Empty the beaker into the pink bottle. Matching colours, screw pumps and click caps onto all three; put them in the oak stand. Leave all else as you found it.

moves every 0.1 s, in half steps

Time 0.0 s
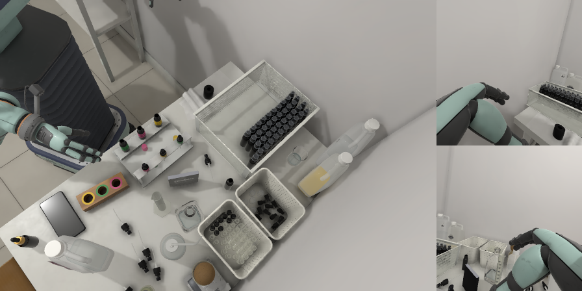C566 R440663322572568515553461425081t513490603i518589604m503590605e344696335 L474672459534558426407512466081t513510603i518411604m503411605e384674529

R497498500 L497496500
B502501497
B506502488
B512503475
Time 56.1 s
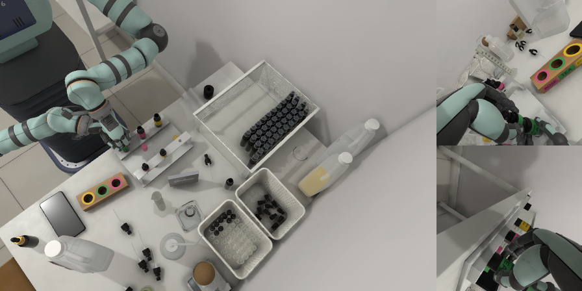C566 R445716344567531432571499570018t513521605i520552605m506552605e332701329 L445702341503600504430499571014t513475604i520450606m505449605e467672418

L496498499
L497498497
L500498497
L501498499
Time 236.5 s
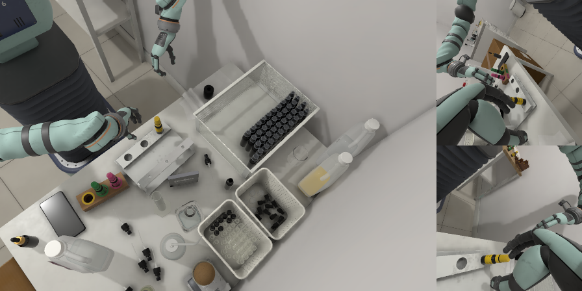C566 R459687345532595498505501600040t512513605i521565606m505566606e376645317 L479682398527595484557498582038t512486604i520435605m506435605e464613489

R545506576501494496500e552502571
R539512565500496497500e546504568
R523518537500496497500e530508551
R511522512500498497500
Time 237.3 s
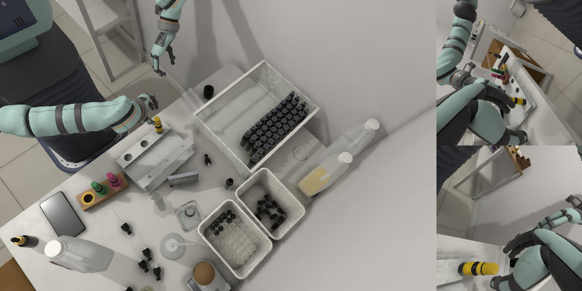C566 R470693361534594500500501600040t512513605i521565606m505566606e386647332 L479682398527595484557498582038t512486604i520435605m506435605e464613489

hold
R496496499
hold
R494494500
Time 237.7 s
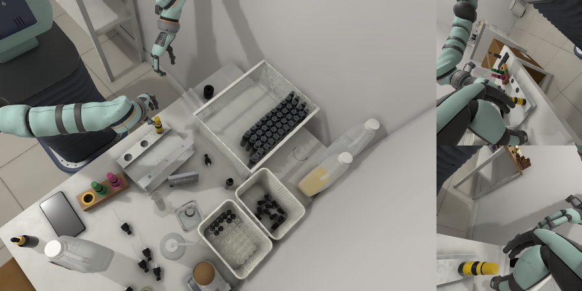C566 R470693361534594500500501600040t512513605i521565606m505566606e386647332 L479682398527595484557498582038t512486604i520435605m506435605e464613489

hold
hold
hold
R497506500t500506500i499494500m500494500
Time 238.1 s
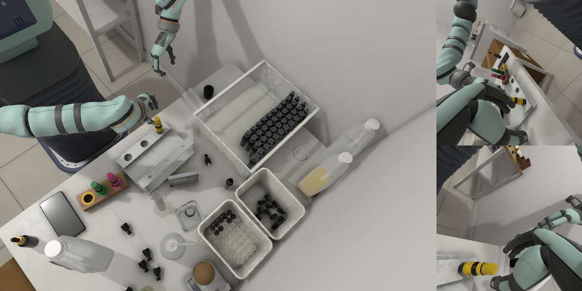C566 R470692361534594500500501600040t512513605i521565606m505566606e386647331 L479682398527595484557498582038t512486604i520435605m506435605e464613489

R500516500
R503524500i500493500m500494500
R503526500t500505500i500493500m500494500
R500524500t500504500i500493500m500494500
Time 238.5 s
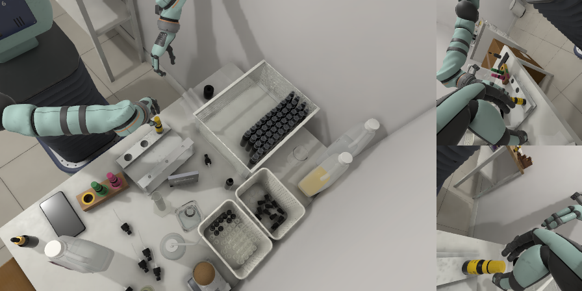C566 R471697361534594500500500600028t513518605i520558606m505559606e387649335 L479682398527595484557498582038t512486604i520435605m506435605e464613489

R499518499t500504500i500493500m500494500
R497508500t500505500i500493500m500494500
Rt500505500i500493500m500494500
Rt500505500i500493500m500494500
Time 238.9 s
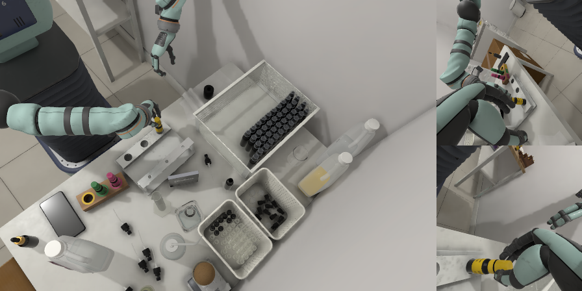C566 R472701360534594500500500600015t513523605i520550606m505552606e388650337 L479682398527595484557498582038t512486604i520435605m506435605e464613489

Rt500502499i500497499m500498499
Rt501507498i499496498m500498498
Rt501512496i499496497m500496497
Rt501513497i499495498
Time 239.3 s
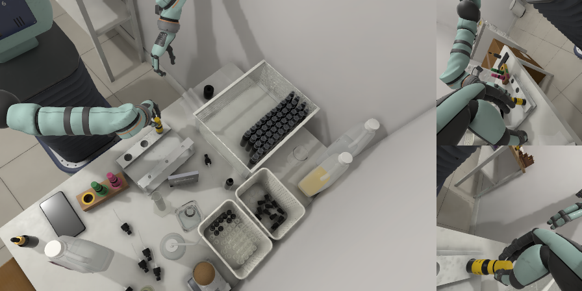C566 R472701360534594500500501600012t513524604i520548606m506550605e388650337 L479682398527595484557498582038t512486604i520435605m506435605e464613489

Rt501512497i499494498m499494498
hold
R494484500
R496468499
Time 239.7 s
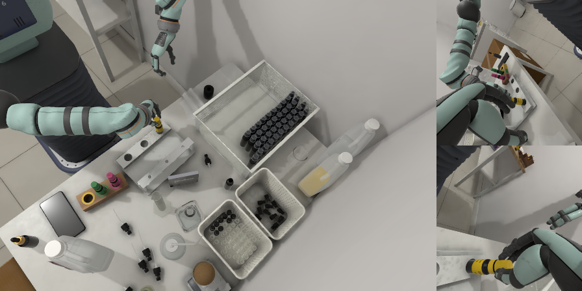C566 R472700360534594500500501600011t513525604i521547606m505550605e387650336 L479682398527595484557498582038t512486604i520435605m506435605e464613489

R487458488501502499500
R469456475501504499500
R450466454500504500500e456494423
R435482438501504501500e442498418
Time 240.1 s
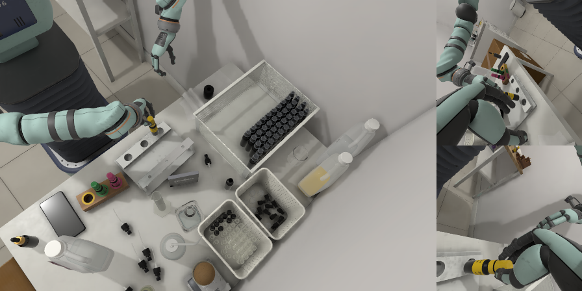C566 R468692356535594499502501600011t513525604i521547606m505550606e381648324 L479682399527595484557498582038t512486604i520435605m506435605e464613489

R427492432501506501500
R427494432500506500500
R427494432501506501500
R426492433501506501500
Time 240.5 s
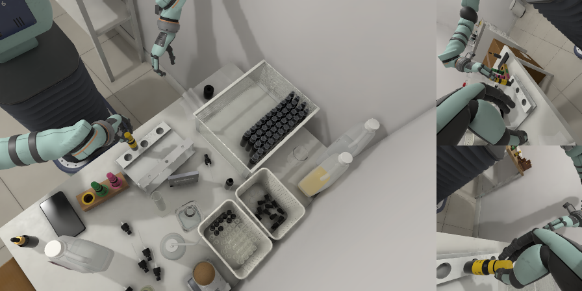C566 R451691339535594497507500600011t513525604i521547606m505550606e365649307 L479682398527595484557498582038t512486604i520435605m506435605e464613489

R426492433501506501500
R426494433501506501500e426496457
R427494432500508500500
R428494430499508501500
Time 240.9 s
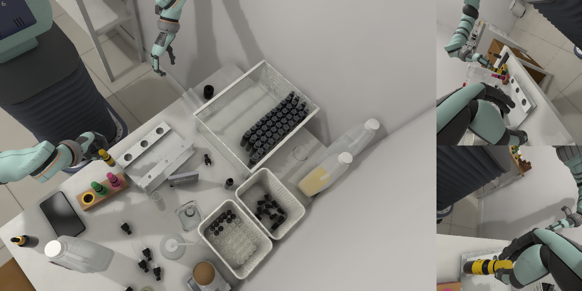C566 R438690327535594496511500599011t513525604i521547606m505550606e348649297 L479682398527595484557498582038t512486604i520435605m506435605e464613489

R431494427500508503500
R437496424501510501500
R456496420500514500500
R479500416500516500500
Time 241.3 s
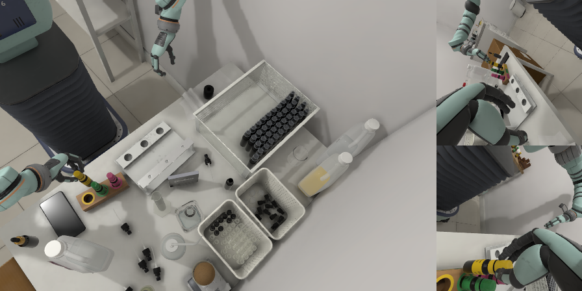C566 R424689310534594493519500598011t513525604i521547606m505550606e334648293 L479682398527595484557498582038t512486604i520435605m506435605e464613489

R493512439500512500500
R497526473
R498520496
R499508501
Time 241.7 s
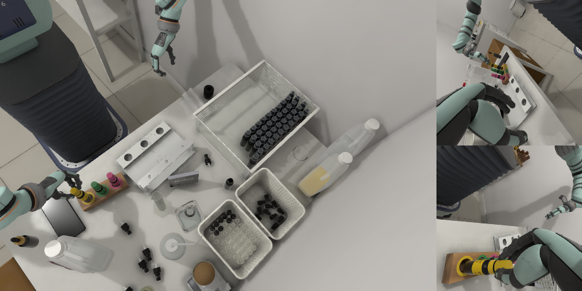C566 R423693299533594491526500597011t513525604i521547606m505550606e333650293 L479682398527595484557498582038t512486604i520435605m506435605e464613489

hold
hold
hold
hold
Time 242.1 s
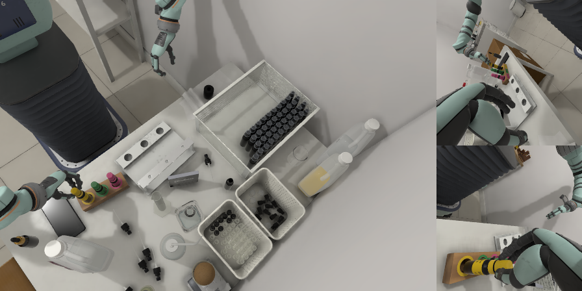C566 R423694299533594491526500597011t513525604i521547606m505550606e333650293 L479682398527595484557498582038t512486604i520435605m506435605e464613489

hold
R499496501i498493498
hold
hold
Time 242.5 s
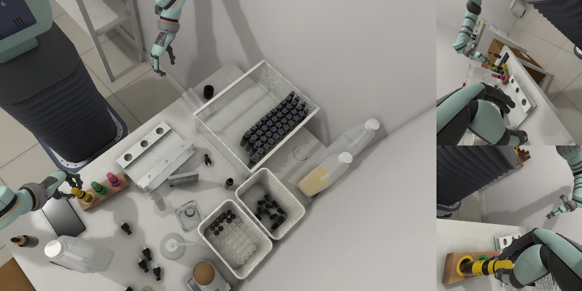C566 R423694300533594491526500597011t513525604i521547606m505550606e334650293 L479682398527595484557498582038t512486604i520435605m506435605e464613489

R499504504500500503500
R499510504500500506500
R499510504502500504500e511498502
R499510501
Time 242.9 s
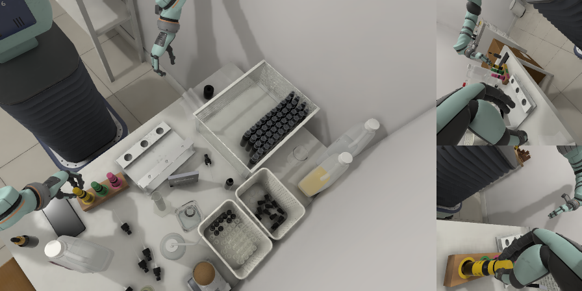C566 R423696300530595492526500597011t513525604i521547606m505550606e335650294 L479682398527595484557498582038t512486604i520435605m506435605e464613489

R497510500
R497512500
R499512499
hold
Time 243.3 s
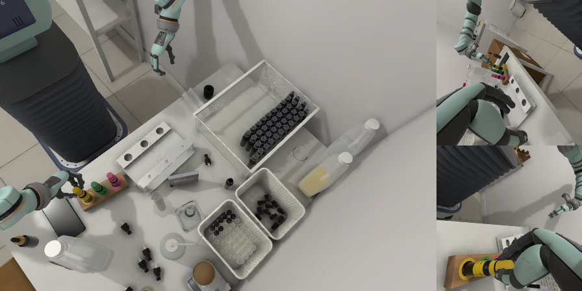C566 R423696301531595491526500597011t512525604i520546606m505550605e335651294 L479682399527595484557498582038t512486604i520435605m506435605e464613489

hold
R499510499
R499508499
R499502499
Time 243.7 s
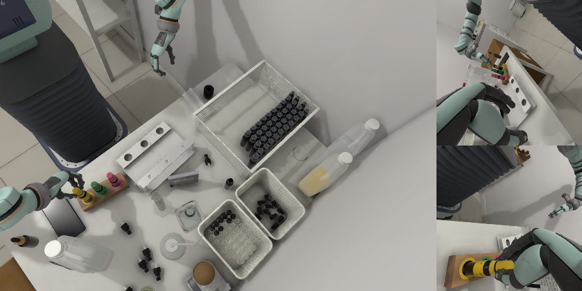C566 R423697300531595491526500597011t512524604i520546606m505550605e335651294 L479682399527595484557498582038t512486604i520435605m506435605e464613489

R499494499
R499488499
R499484501
R497484503
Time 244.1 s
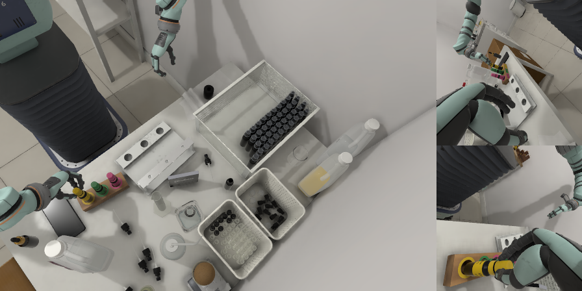C566 R423695300530595492526500597011t512524604i520546606m505550605e335650293 L479682398527595484557498582038t512486604i520435605m506435605e464613489

hold
hold
R497498500
hold
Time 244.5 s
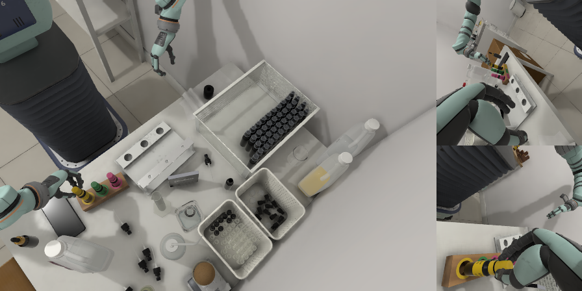C566 R423694300530595492526500597011t512524604i520546606m505550605e335649293 L479682398527595484557498582038t512486604i520435605m506435605e464613489

hold
hold
R497502500500500503500
R497508500503500506500
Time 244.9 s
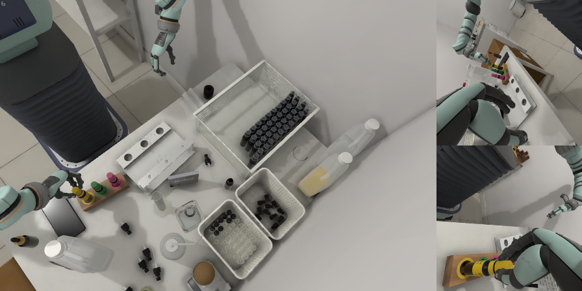C566 R423695300530595492526500597011t512524604i520546606m505550605e335649294 L479682398527595484557498582038t512486604i520435605m506435605e464613489

R497510500
R497510500
R497510500
R496508502
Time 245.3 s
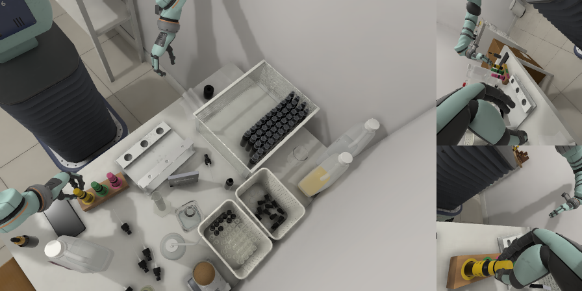C566 R423697300528596493526500597011t512524604i520546606m505550605e336651294 L479682398527595484557498582038t512486604i520435605m506435605e464613489

hold
R499498501
hold
hold
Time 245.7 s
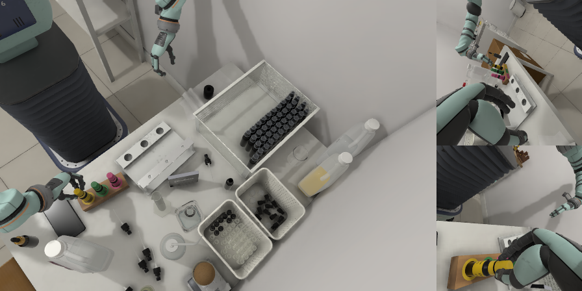C566 R423698300528596493526500597011t512524604i520546606m505550605e336651294 L479682398527595484557498582038t512486604i520435605m506435605e464613489

R497504500
R497510500
R497512500
R497510500
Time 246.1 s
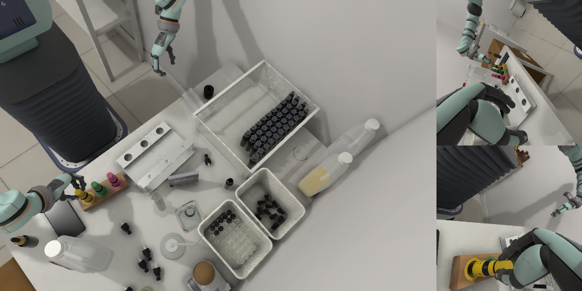C566 R423700300528596493526499597011t512524604i520546606m505550605e336652294 L479682398527595484557498582038t512486604i520435605m506435605e464613489

hold
hold
R497498500
hold
